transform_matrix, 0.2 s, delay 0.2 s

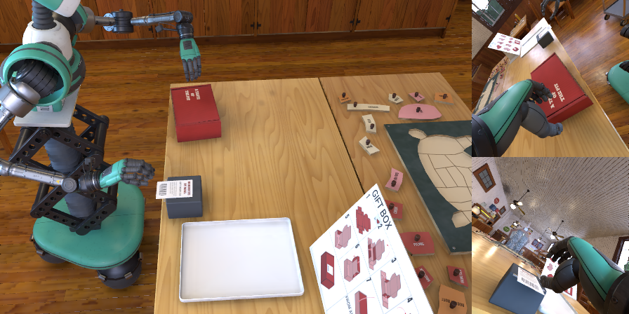R 358 -461 937, 88 -5 -46, 46 -2 89, 40, tips 15 19 124, 21 74 125, 4 74 125, -13 75 121, -27 77 110. L 506 130 939, 3 0 -100, -8 100 0, 59, tips 15 -9 125, 21 -83 126, 4 -84 125, -12 -85 121, -27 -86 109. Base. Camera 518 -1470 1892, 9 74 -66, 99 -12 -1
right matrix: 0.049 0.464 0.885 0.358 0.999 -0.018 -0.046 -0.461 -0.005 0.886 -0.464 0.937; gripper: 0.040; thumb: 0.015 0.019 0.124; index: 0.021 0.074 0.125; middle: 0.004 0.074 0.125; ring: -0.013 0.075 0.121; little: -0.027 0.077 0.110
left matrix: -0.996 -0.083 0.030 0.506 -0.083 0.997 0.004 0.130 -0.030 0.001 -1.000 0.939; gripper: 0.059; thumb: 0.015 -0.009 0.125; index: 0.021 -0.083 0.126; middle: 0.004 -0.084 0.125; ring: -0.012 -0.085 0.121; little: -0.027 -0.086 0.109
base: 0.000 0.000 0.000

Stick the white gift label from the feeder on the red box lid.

right matrix: 0.053 0.467 0.883 0.344 0.999 -0.022 -0.048 -0.456 -0.003 0.884 -0.467 0.879; index: 0.021 0.074 0.126; middle: 0.004 0.075 0.125
left matrix: -0.996 -0.086 0.030 0.507 -0.086 0.996 0.006 0.130 -0.030 0.003 -1.000 0.938; index: 0.021 -0.084 0.126; middle: 0.004 -0.084 0.126
